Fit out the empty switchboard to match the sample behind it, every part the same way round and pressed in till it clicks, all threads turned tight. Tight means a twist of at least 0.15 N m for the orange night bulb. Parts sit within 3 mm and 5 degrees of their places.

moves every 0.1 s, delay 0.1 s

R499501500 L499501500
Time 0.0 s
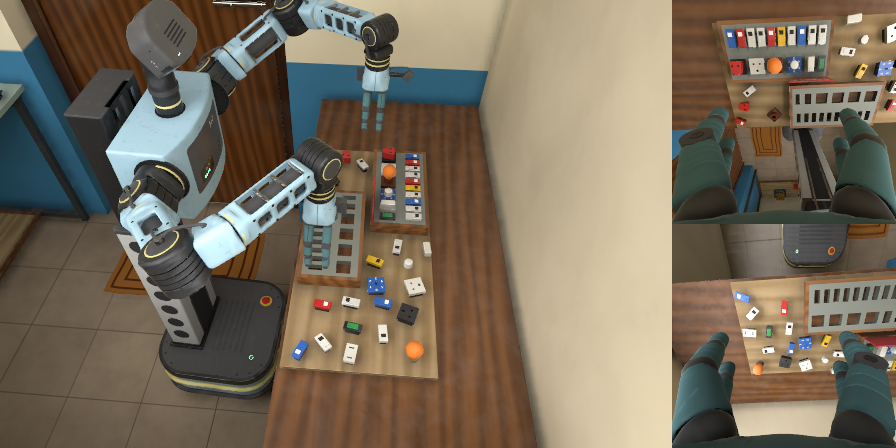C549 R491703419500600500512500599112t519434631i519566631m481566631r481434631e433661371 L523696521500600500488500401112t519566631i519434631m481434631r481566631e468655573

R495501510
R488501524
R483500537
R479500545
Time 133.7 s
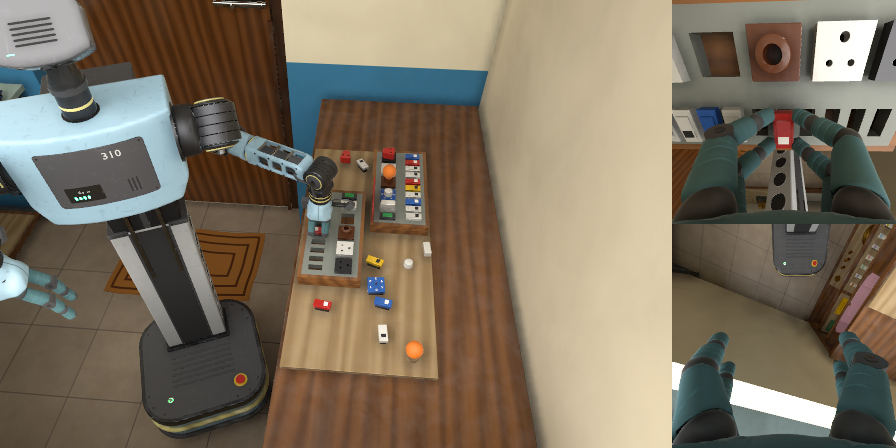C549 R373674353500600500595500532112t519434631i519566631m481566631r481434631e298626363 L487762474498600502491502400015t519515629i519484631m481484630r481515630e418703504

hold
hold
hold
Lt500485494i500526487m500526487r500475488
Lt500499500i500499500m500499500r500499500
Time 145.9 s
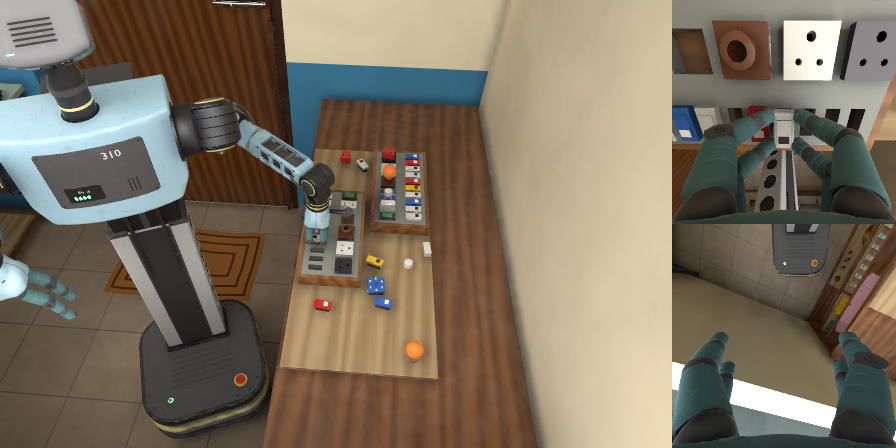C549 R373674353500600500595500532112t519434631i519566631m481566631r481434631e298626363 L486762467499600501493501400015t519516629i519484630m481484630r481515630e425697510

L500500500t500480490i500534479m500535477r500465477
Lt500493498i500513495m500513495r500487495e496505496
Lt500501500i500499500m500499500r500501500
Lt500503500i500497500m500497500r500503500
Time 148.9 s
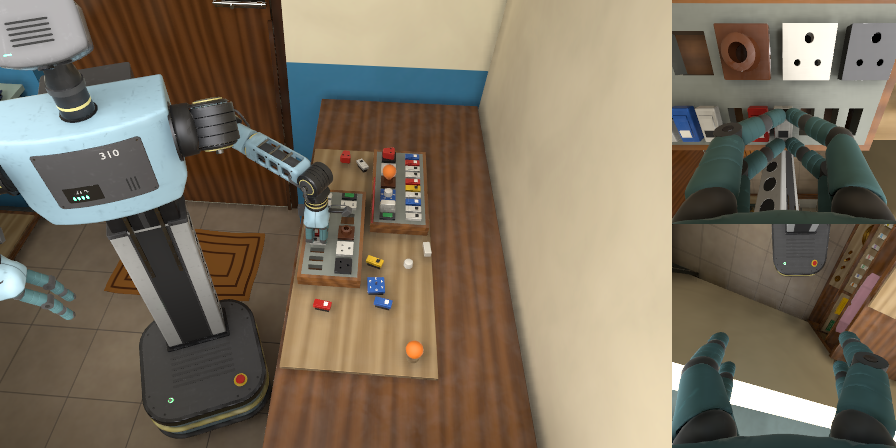C549 R373674353500600500595500532112t519434631i519566631m481566631r481434631e298626363 L486762467501600500492500400000t519509630i519494628m481494628r481509630e423699508

L500503501t500511502i500481506m500481506r500510502
L500492498t500507500i500477506m500477506r500513502e499500500
L505486490500501500500t500510499i500466504m500466504r500514500e508504498
L510483477500502500500t500507499i500473501m500476501r500509499e521511494
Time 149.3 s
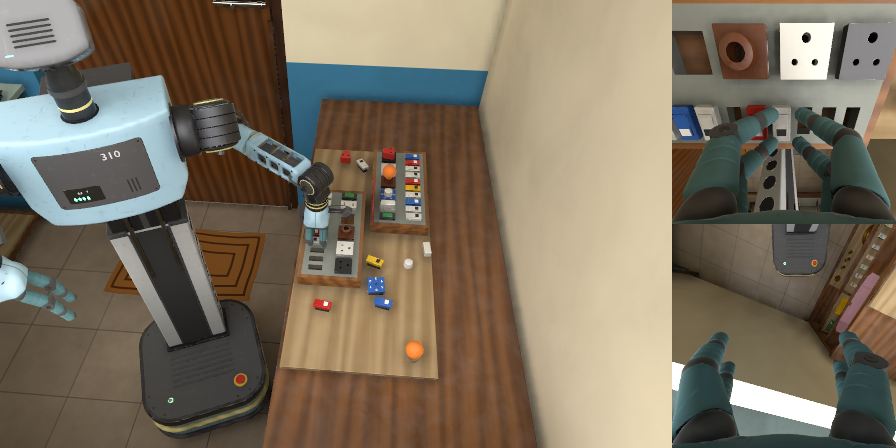C549 R373674353500600500595500532112t519434631i519566631m481566631r481434631e298626363 L486760466500600500492500400029t519521632i519475634m481475634r481521632e423700508

L514485456500504500500i500495498m500496498r500505499e538520487
L515490439500505500500i500507498m500507498e552525480
L513494428500505500500i500510498m500509498e567518481
L509497423500506500500e580506482
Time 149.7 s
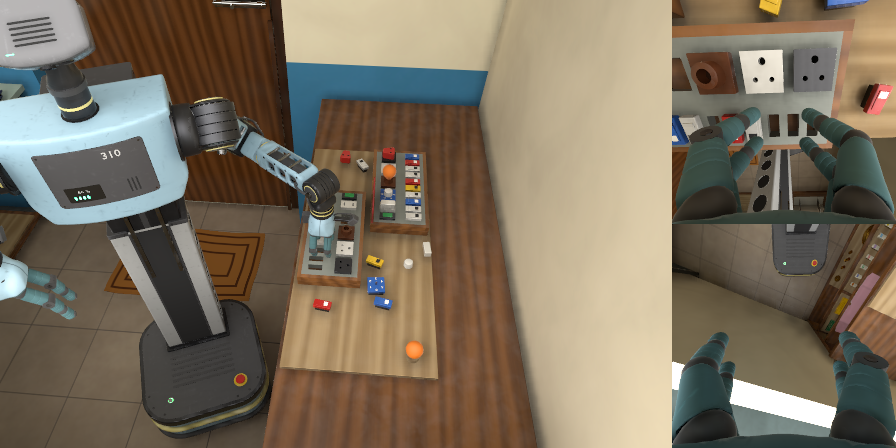C549 R373674353500600500595500532112t519434631i519566631m481566631r481434631e298626363 L491756450500600500488500401039t519526631i519471632m481471632r481526631e437706504

L501501422500506500500e587494480
L494505425499506500500e583490474
L491512439499505500500m500501500e565490473
L491516457499504500500e542495477
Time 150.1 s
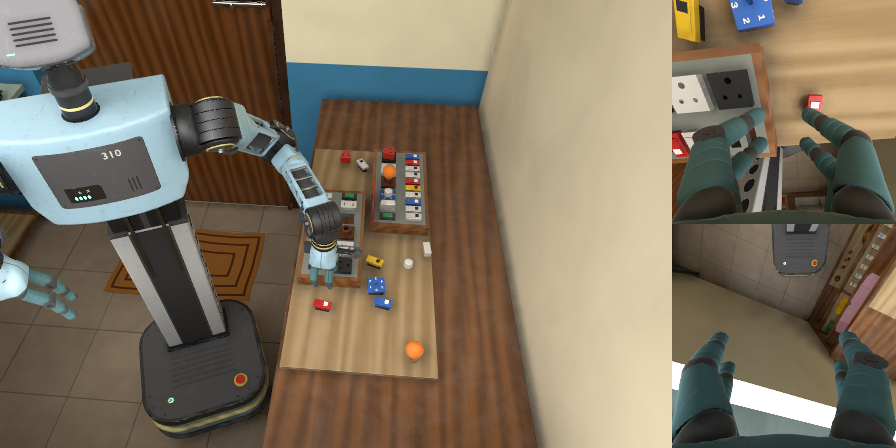C549 R373674353500600500595500532112t519434631i519566631m481566631r481434631e298626363 L491757426500600501481501402036t519526631i519473631m481473631r481526631e463705497

L494514476
hold
hold
L499502499
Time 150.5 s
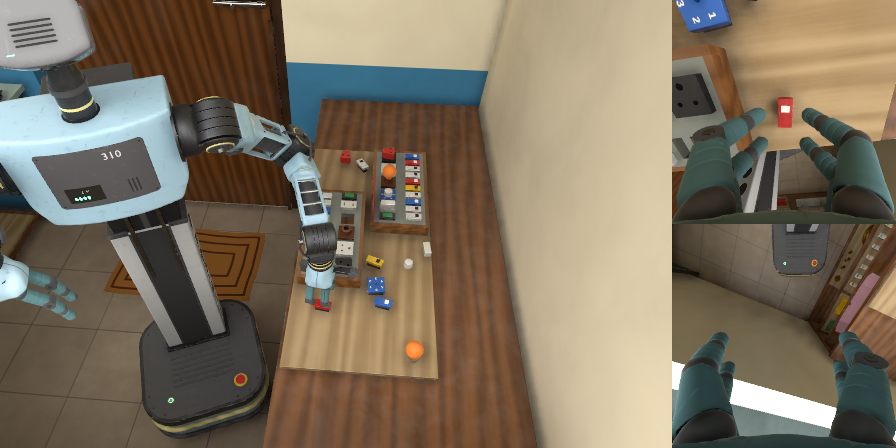C549 R373674353500600500595500532112t519434631i519566631m481566631r481434631e298626363 L490760420500600501479501402036t519526631i519473631m481474631r481526631e469704493

hold
hold
L500518500500501500500
L500532500500502500500
L500535500
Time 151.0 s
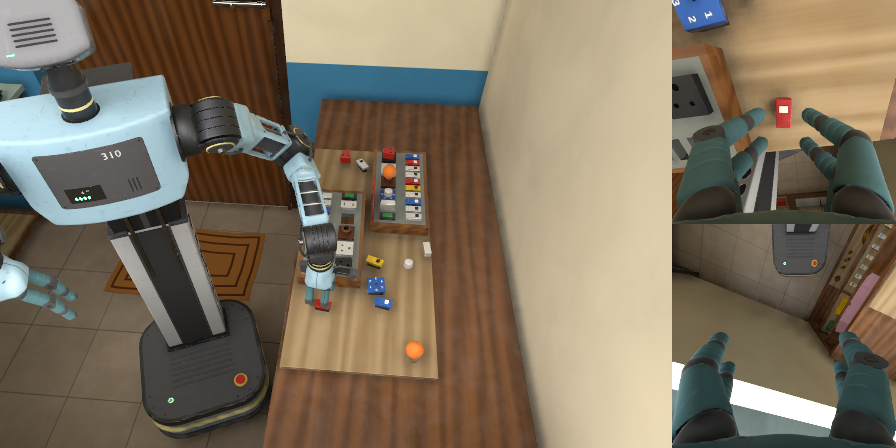C549 R373674353500600500595500532112t519434631i519566631m481566631r481434631e298626363 L490761419500600500479500402036t519526631i519473631m481474631r481526631e469704493

L500526500
L499515500499501500500
L499508501t500494500i500506500m500506500r500494500
Lt500488500i500512500m500512500r500488500
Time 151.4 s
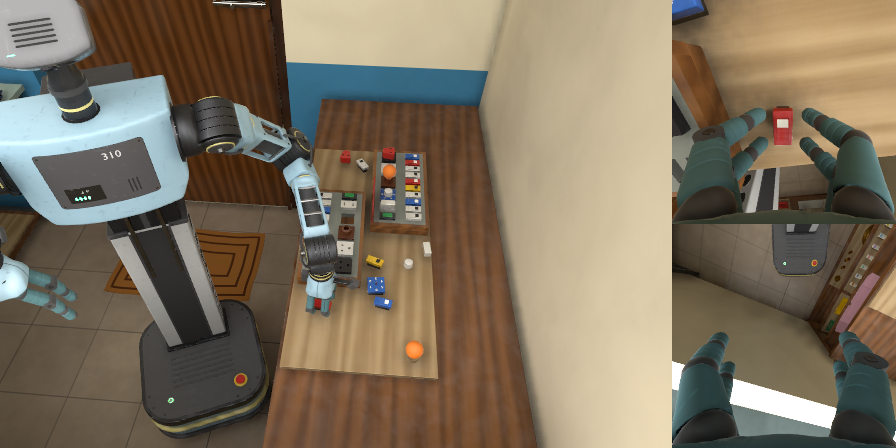C549 R373674353500600500595500532112t519434631i519566631m481566631r481434631e298626363 L490770419500600501477500403036t519526631i519473631m481474631r481526631e469705492

L500501501i500512500
Lt500492497i500513496m500513496r500487496
Lt500482491i500529485m500529485r500471485
Lt500472483i500541471m500541471r500459471
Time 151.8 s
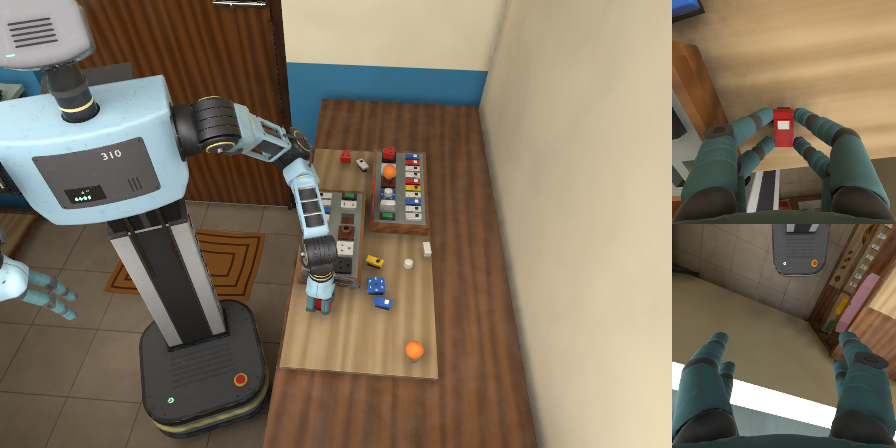C549 R373674353500600500595500532112t519434631i519566631m481566631r481434631e298626363 L490771419500600500477500403018t519517631i519482631m481483631r481517631e468705492

Lt500471483i500541471m500542470r500458470
Lt500471483i500542469m500542468r500458468
Li500543468m500543468
L499498501500499500500r500458468
L499485503500492500500
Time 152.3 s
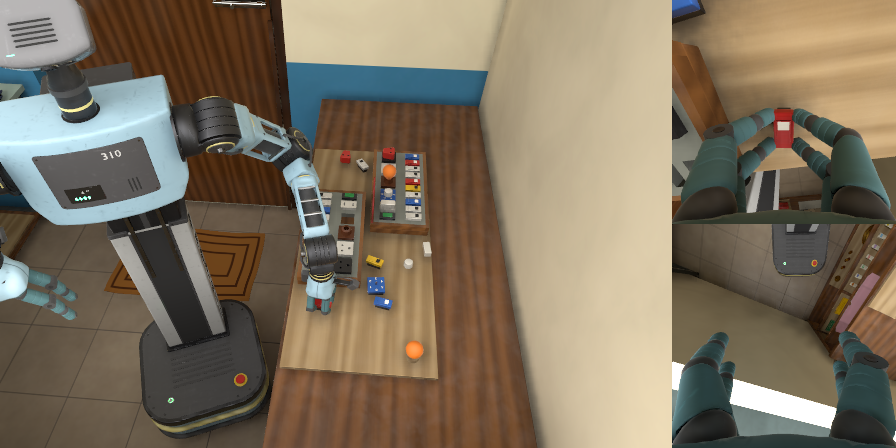C549 R373674353500600500595500532112t519434631i519566631m481566631r481434631e298626363 L490771419500600500477500403015t519515629i519484630m481484630r481515630e468705492

L499471506500482500500e490502506
L500464512499462499500e483503511
L499465518499444499500e479501515
L499473523499431498500e477499517
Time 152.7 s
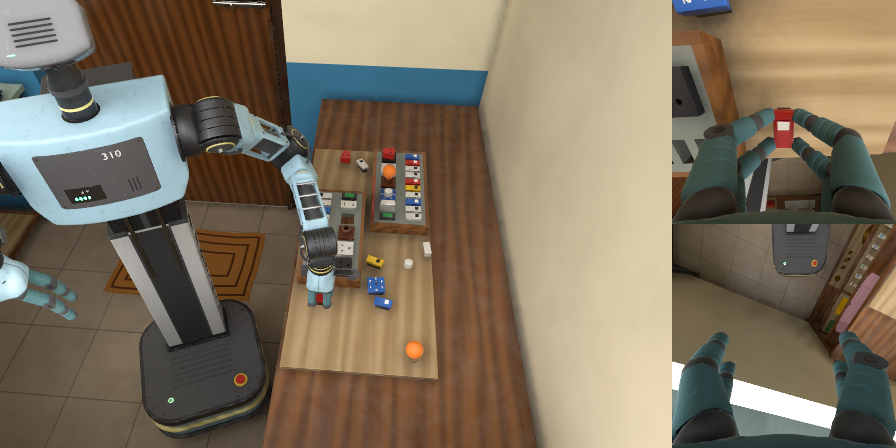C549 R373674353500600500595500532112t519434631i519566631m481566631r481434631e298626363 L490762421500600499501499400015t519515629i519484630m481484630r481515630e464706495

L499481525499425498500e478497518
L499488527499423498500e480494518
L498493527500422498500e478497515
L498497527501422498500e476500512
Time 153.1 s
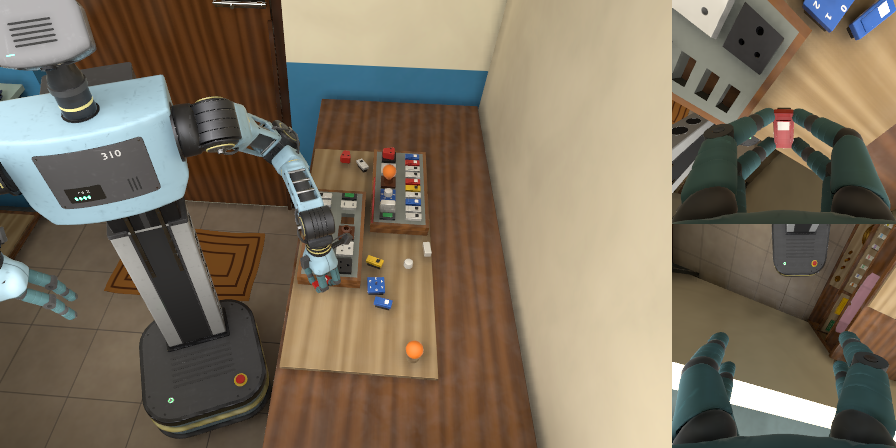C549 R373674353500600500595500532112t519434631i519566631m481566631r481434631e298626363 L490756428503600498565497424015t519515629i519484630m481484630r481515630e459705499

L497499527501422497500e477500509
L497501528502421497500e480498509
L495501528502422498500e483497509
L495502528503422498500e484497508
